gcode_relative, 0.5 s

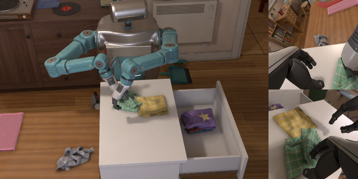R 419 -73 260, -39 16 -91, 88 34 -33, 40, tips 15 20 124, 21 74 125, 4 74 125. L 559 -48 309, -22 21 -95, -61 74 30, 45, tips 15 -17 124, 21 -77 125, 4 -77 125. Base. Camera 1980 -29 1600, -76 2 -65, 5 100 -2

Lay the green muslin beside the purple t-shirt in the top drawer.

T1 G91 G1 X5.9 Y-19.8 Z46.0 A-1.5 B-5.3 C1.1 S39.6
T2 G91 G1 X0.0 Y0.0 Z0.0 A0.0 B0.0 C0.0 S45.6
